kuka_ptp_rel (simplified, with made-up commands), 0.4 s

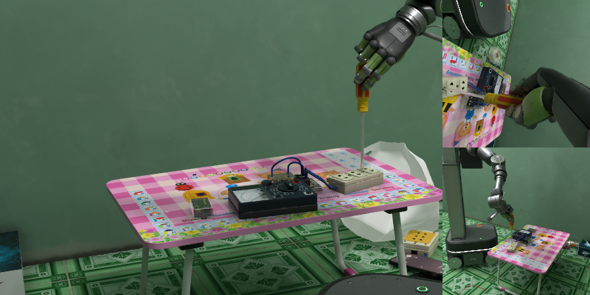R joints 59 43 -41 53 -69 107 -39, 259 -470 511, 67 5 -74, -8 100 0, 19, tips 16 35 112, 27 69 114, 7 70 114, -12 47 55, -26 42 54. Torso joints 567. Camera -175 918 766, 47 -85 -26, -88 -47 -5

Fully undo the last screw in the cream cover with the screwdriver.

PTP_REL {A1 5.62, A2 0.82, A3 -0.28, A4 4.57, A5 -4.65, A6 -0.47, A7 -1.48}
GRIP(3.8)
